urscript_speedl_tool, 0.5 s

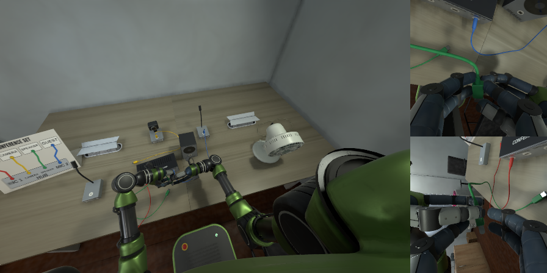R -166 701 270, -89 33 -32, 23 92 32, 26, tips 0 -22 146, 12 21 146, -12 21 146. L -189 698 274, 28 93 22, 79 -36 50, 9, tips 0 14 145, 12 -11 146, -12 -14 147. Base. Camera 1660, 0 78 63, 100 0 0

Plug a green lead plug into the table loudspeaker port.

speedl(in_tool([0.024, 0.009, -0.114, -0.05, -0.03, 0.00]), a=5) # right
rq_move(201) # right
set_thumb([0.000, 0.000, 0.000]) # right
set_index([0.000, 0.000, 0.000]) # right
set_middle([0.000, 0.000, 0.000]) # right
speedl(in_tool([-0.002, -0.009, 0.012, 0.11, 0.13, 0.29]), a=5) # left
rq_move(255) # left
set_thumb([0.000, 0.000, 0.000]) # left
set_index([0.000, 0.000, 0.000]) # left
set_middle([0.000, 0.000, 0.000]) # left
set_base([0.000, 0.000, 0.000])
